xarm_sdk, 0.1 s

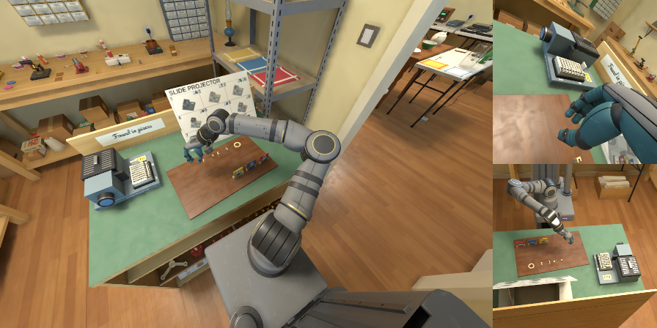R 467 86 130, -9 13 -99, 69 72 3, 18, tips 13 24 105, 20 54 105, 5 55 105. Base. Camera 4 120 640, 53 -31 -79, -51 -86 0
arm.set_servo_cartesian([467.0, 85.9, 130.5, 178.5, -8.8, 136.3])
arm.set_gripper_position(189)
arm.move_thumb(13.0, 24.3, 104.6)
arm.move_index(19.9, 54.3, 105.1)
arm.move_middle(5.1, 55.2, 105.3)
base.move(0.0, 0.0, 0.0)

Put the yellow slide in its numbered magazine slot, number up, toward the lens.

arm.set_servo_cartesian([448.2, 35.1, 128.6, 178.9, -15.0, 126.2])
arm.set_gripper_position(191)
arm.move_thumb(13.6, 23.9, 104.5)
arm.move_index(20.0, 54.4, 105.1)
arm.move_middle(5.0, 54.4, 104.6)
